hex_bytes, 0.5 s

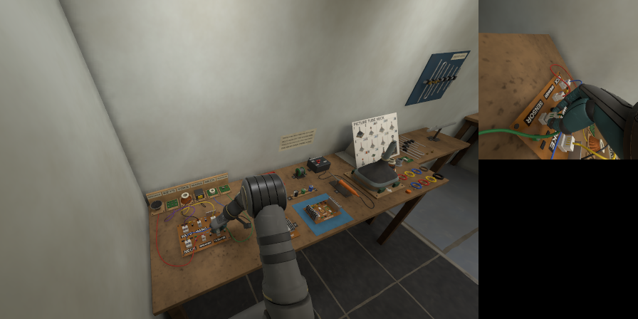R -91 736 482, -9 97 21, -93 -1 -36, 3, tips 11 29 104, 13 51 105, 6 38 53. Base. Camera 1544, 0 59 81, 100 0 0

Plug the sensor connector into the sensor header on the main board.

80C7FC8208047C481EFF98028157FB8007EA7FD800800800800800800
